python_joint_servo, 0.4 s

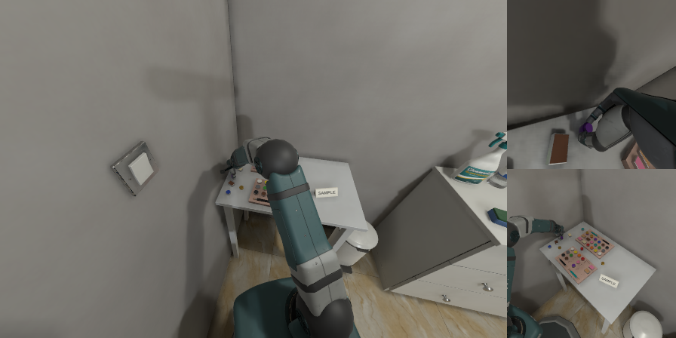R joints -14 43 89 11 0, 700 171 19, 0 0 -100, 97 24 0, 9, tips 15 29 124, 15 61 125, 6 43 73. Torso joints 530. Base. Camera 22 160 687, 72 -11 -68, -15 -99 0
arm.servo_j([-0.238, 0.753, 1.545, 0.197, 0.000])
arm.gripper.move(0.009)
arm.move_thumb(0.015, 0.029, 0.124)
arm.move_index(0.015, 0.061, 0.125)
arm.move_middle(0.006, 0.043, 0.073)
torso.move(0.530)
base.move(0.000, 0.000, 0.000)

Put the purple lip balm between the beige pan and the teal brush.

arm.servo_j([-0.227, 0.692, 1.583, 0.220, 0.001])
arm.gripper.move(0.000)
arm.move_thumb(0.016, 0.039, 0.122)
arm.move_index(0.016, 0.052, 0.122)
arm.move_middle(0.006, 0.043, 0.069)
